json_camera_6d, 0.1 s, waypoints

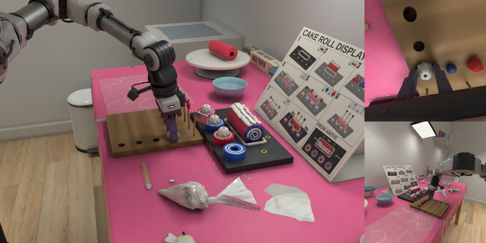R -27 31 998, 14 87 48, -26 -44 86, 33. Base. Camera 1280, -1 -89 -46
{"arm": {"position": [-0.027, 0.031, 0.998], "rotation": [-0.955, 0.244, -0.166, -0.261, -0.435, 0.862], "gripper": 0.033}, "base": [0.000, 0.000, 0.000]}

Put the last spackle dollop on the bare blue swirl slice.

{"arm": {"position": [-0.022, -0.017, 0.970], "rotation": [-0.956, 0.238, -0.170, -0.262, -0.440, 0.859], "gripper": 0.028}, "base": [0.000, 0.000, -0.001]}
